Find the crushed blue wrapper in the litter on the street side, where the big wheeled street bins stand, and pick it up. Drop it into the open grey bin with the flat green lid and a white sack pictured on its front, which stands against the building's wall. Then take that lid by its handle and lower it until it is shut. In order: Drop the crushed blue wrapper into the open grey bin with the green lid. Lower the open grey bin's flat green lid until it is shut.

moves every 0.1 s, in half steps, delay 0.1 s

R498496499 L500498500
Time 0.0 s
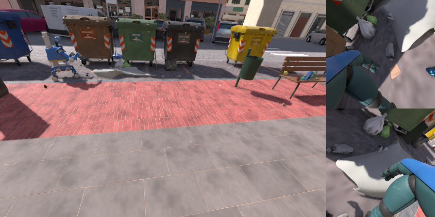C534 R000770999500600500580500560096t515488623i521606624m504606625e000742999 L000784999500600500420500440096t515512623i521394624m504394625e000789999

B501501495
B504504482
R499498502 B507508465
L497498501 B511512449
B513514438
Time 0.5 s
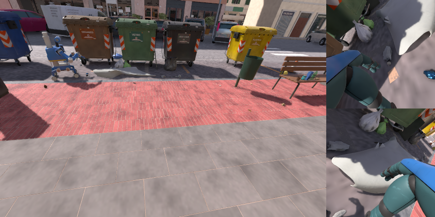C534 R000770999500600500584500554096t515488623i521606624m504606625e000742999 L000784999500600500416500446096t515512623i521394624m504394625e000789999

B514515431
B514515431
B514514434
B512512445
B509509458
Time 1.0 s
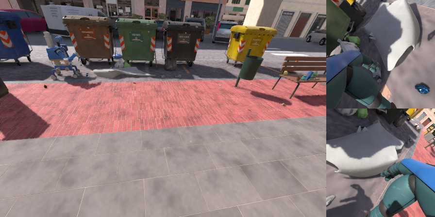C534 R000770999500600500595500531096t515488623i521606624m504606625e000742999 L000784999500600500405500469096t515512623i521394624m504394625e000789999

B505506476
hold
hold
hold
hold
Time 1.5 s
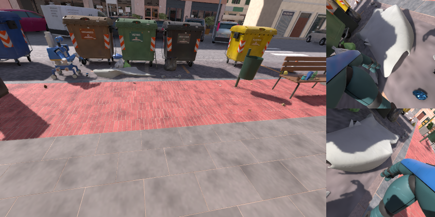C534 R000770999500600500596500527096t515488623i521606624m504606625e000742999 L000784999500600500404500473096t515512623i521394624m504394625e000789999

L503518502500508500500t500496501i500504501m500505500e489500526
L507542504500516500500t500489501i500512501m500512500e476498556
L511564509500524500500t500492501i500512501m500512500e467494583
L513576510498528499500t500494500i500504500m500505500e465492579
L516588512498532499500t500496500i500502500m500504500e462490564
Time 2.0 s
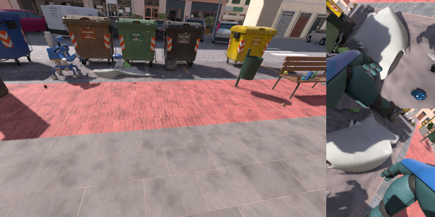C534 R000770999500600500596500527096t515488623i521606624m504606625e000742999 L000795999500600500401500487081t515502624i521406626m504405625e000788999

L518596513498536499500t500492501i500504500e467490548
L518600513498538499500t500498500i500502500m500502500
L518600513498538499500t500491500i500504500m500503500
L519600511500538500500t500501500i500499500m499500500
L521600512501538498500m500499500
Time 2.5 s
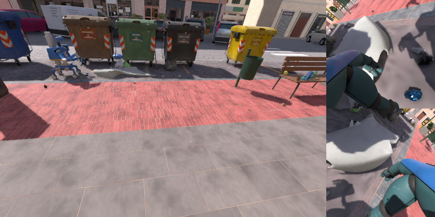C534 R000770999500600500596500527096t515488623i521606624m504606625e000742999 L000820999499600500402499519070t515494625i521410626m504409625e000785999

L519600511499538497500m500499500
L519598511498536499500
L516594512498534499500
L517584510500532500500
L514570508500528500500
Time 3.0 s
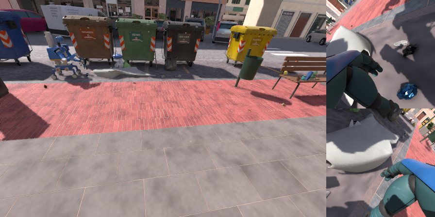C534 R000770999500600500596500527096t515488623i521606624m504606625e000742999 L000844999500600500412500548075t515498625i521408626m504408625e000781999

L512554507500522500500
L506530506
L502510501499504497500
hold
L498498499500500500500
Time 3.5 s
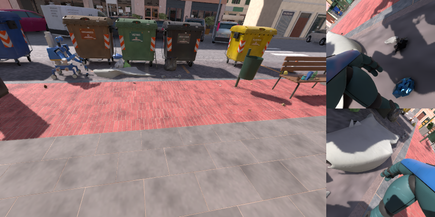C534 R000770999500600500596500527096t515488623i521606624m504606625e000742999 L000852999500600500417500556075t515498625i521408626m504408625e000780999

hold
hold
L500514496t500498500i500504500m500505500
L502532489
L506550482i500504500m500505500
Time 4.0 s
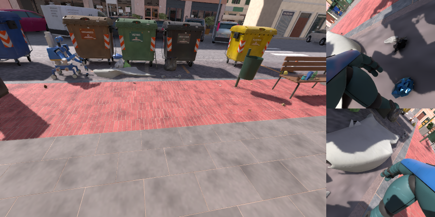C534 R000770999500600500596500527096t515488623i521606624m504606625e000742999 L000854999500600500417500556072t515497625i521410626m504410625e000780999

L507558481t500498500i500504500m500503500
L507564483
L504564489t500498500
L501554494t500498500
L501544498t500498500
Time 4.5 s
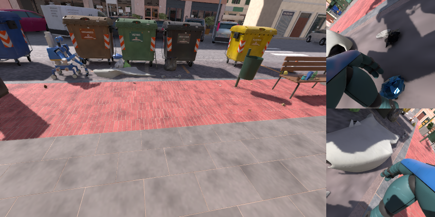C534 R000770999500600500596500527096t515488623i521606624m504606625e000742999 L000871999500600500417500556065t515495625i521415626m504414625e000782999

L500530500t500498500
L500518500t500501500
L496512502t500496500i500502500m500501500
Lt500492500i500504500m500502500
Lt500488500i499505500m500503500
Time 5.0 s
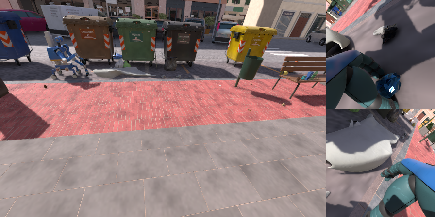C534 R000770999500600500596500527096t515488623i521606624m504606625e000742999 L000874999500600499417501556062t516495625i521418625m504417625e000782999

hold
Lm500502500
L494508503i499504500
L494500503t500492500i500502500m500499500
L494496503t500491500i500506500m500503500
L495494501t500491499i500508499m500505500
Lt500492499i500509499m500507500
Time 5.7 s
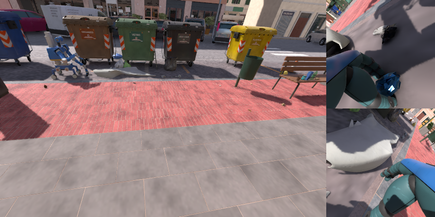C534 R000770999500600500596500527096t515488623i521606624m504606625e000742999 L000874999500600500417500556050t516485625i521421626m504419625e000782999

Lt500492498i500508499m500507499
Lt500492499i500508500m500506500
Li499508499m500505499
L500498500t501492499i499508499m500504500
L500496500t501490499i499508499
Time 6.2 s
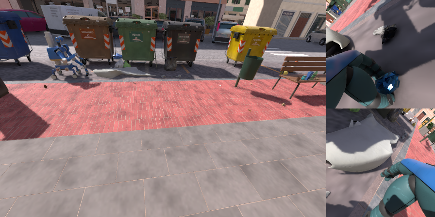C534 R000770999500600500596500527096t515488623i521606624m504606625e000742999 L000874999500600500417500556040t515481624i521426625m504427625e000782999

R500486500e500490500 L500486500i500508499m500503500e499490497
R500470500e500474500 L500470500e499474497
R499456502e500460500 L500458500t501494499i500506499e502460497
R497456501e500458500 L501456498e504456498
R497466501e500468500 L500466500e503466499
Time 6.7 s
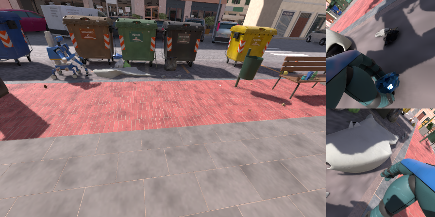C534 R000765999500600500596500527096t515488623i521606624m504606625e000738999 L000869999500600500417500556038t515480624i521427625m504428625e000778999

L500480500t500494499e501482498
hold
R500498500
hold
hold
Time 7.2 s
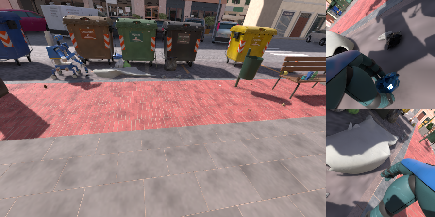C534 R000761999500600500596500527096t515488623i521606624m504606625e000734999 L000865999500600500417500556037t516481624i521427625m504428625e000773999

hold
R497494501 L500496500
R497490501e500494500 L500490500e502494501
R500482500e500486500 L500484500e502486501
R500476500e500478500 L500476500e503476499
R500470500e500472500 L500470500e501470498
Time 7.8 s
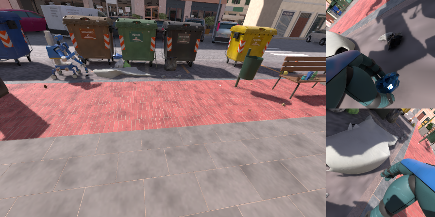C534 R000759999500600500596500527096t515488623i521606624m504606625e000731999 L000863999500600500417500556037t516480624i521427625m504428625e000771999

R497462501e499466502 L500462500e501464498
R497456501e500460500 L500456500e501458498
R497450501e502456501 L500450500e500454500
R500444500e502452501 L498444499e496454502
R500440500e503450502 L498440499e495454504
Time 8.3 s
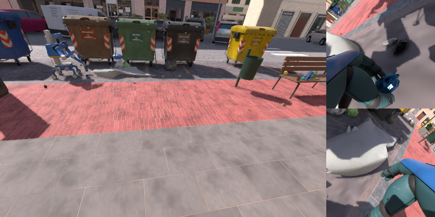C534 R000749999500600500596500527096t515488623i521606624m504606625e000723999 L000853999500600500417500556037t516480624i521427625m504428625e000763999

R499442502e503450502 L500444500e498452503
R497450501e502452501 L500450500e502454501
R499454502e500456500 L500454500e503456499
R500454500e500456500 L500454500e500456500
R500452500e500456500 L500452500e500456500
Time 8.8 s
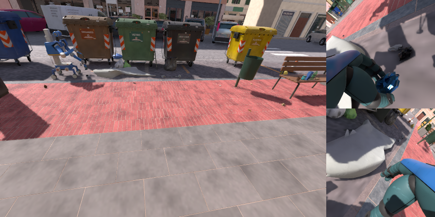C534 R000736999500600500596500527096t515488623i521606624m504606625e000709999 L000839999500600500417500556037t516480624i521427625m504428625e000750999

R498454499e500458500 L498454499e500456500
R497452501e500458500 L498452499e500456500
R497452501e500456500 L497454501e501456498
R499450502e502454501 L499452502e500454500
R500452500e500456500 L500454500e503454499
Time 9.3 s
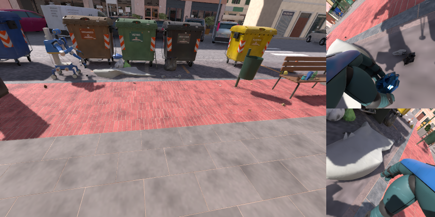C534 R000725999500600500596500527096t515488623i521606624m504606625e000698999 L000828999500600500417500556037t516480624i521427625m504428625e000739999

R500454500e500456500 L500454500e503454499
R498454499e500458500 L500454500e503454499
R497454501e500456500 L500454500e501456498
R497454501e500458500 L500454500e501456498
R499452502e502456501 L500452500e500456500
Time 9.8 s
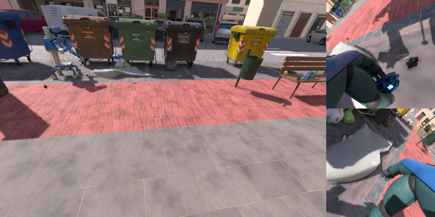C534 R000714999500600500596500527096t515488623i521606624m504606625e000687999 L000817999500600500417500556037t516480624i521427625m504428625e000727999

R499454502e500458500 L498454499e503456499
R497452501e502456501 L498452499e500454500
R498452499e500456500 L499452502e500454500
R498452499e500456500 L499452502e500454500
R500454500e500456500 L499454502e503454499
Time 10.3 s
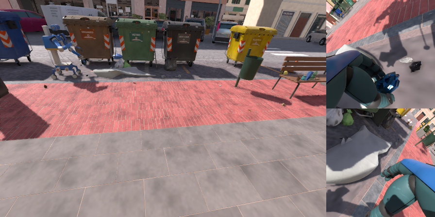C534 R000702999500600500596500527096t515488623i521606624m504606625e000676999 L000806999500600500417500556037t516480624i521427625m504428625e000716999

R499452502e502454501 L498452499e501454498
R497448501e502454501 L500450500e500454500
R497450501e502454501 L500452500e500454500
R497454501e500458500 L500456500e503456499
R499454502e500458500 L498454499e503456499
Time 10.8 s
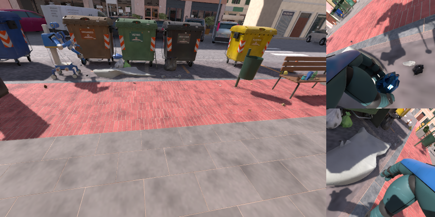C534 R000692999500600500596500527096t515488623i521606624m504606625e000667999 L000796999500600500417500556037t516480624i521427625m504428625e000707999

R499452502e500456500 L498452499e500454500
R497452501e500456500 L499452502e500454500
R498454499e500456500 L499454502e503456499
R498456499e500458500 L500454500e503456499
R500454500e500456500 L498454499e503456499
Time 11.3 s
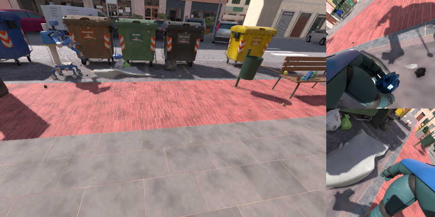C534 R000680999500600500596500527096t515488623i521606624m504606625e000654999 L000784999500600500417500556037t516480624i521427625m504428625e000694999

R497450501e502456501 L500450500e500454500
R497452501e502456501 L500452500e501454498
R497452501e502456501 L499452502e501456498
R499454502e502456501 L498454499e503456499
R499454502e502456501 L498454499e503454499
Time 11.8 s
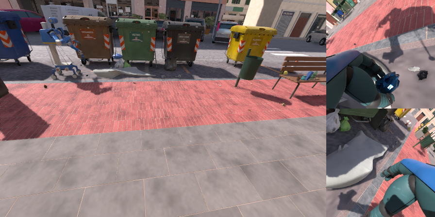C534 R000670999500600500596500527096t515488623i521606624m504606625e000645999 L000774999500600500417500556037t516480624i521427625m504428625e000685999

R497458501e499458502 L498460499e506454497
R497464501e496462500 L499466502e509454493
R497472501e497470501 L499472502e508466495
R497480501e500480500 L500478500e504478498
R497488501 L500486500e500490500
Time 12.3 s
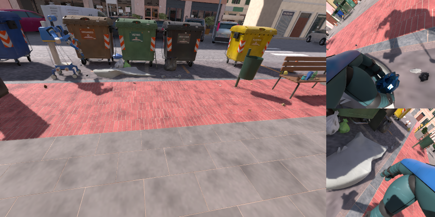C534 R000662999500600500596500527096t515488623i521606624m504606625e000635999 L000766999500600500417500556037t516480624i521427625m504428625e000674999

hold
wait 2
R498494499
R498490499 L497492501
R499484502e502488501 L497484501e500488500
R499476502e501480503 L498476499e503478499
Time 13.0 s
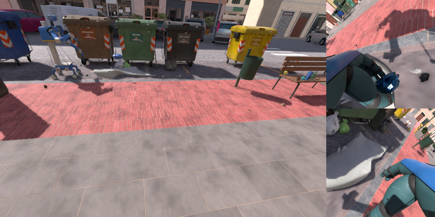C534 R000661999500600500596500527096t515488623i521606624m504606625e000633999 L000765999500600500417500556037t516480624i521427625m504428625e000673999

R497470501e499472502 L500470500e505470499
R497466501e500468500 L500466500e503466499
R497456501e502460501 L500458500e503460499
R497450501e502456501 L500450500e500456500
R497444501e502454501 L497444501e496456502
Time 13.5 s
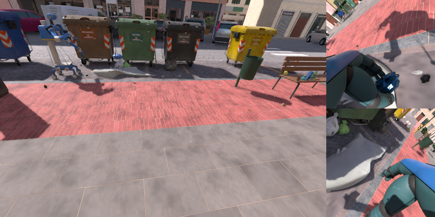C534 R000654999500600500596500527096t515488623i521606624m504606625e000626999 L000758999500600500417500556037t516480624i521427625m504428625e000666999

R497442501e503452502 L497442501e495454504
R497444501e503452502 L497446501e498454503
R497450501e502456501 L497452501e502454501
R499450502e502456501 L497452501e500454500
R499452502e502456501 L498452499e501454498
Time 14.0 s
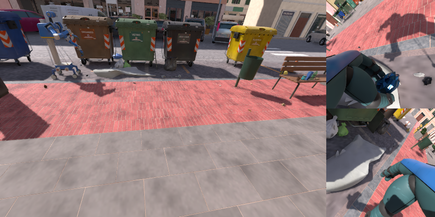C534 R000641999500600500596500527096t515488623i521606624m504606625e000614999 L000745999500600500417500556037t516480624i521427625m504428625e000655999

R497452501e502454501 L500450500e503454499
R497454501e500456500 L500454500e504454498
R497452501e500456500 L499454502e503454499
R497452501e502456501 L497452501e500454500
R497452501e500456500 L498450499e500454500
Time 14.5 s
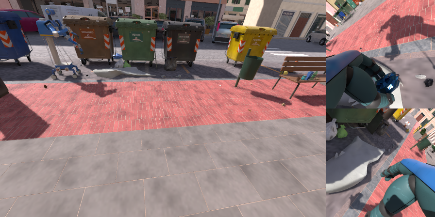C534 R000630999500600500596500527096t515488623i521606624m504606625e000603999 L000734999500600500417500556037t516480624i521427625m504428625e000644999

R497454501e500456500 L498454499e503454499
R497452501e502456501 L497452501e503456499
R498452499e502456501 L499452502e502454501
R499452502e502456501 L499452502e503456499
R497452501e502456501 L500454500e503454499
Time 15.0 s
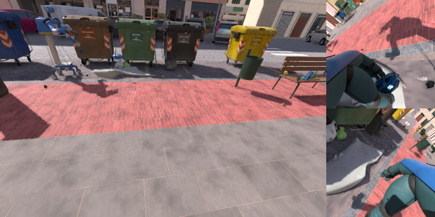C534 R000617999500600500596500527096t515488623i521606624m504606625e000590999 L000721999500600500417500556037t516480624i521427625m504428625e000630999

R497454501e502456501 L498454499e501456498
R497452501e500456500 L497454501e503456499
R497454501e499458502 L497454501e501456498
R497454501e499458502 L497454501e503456499
R497450501e502456501 L498450499e502454501
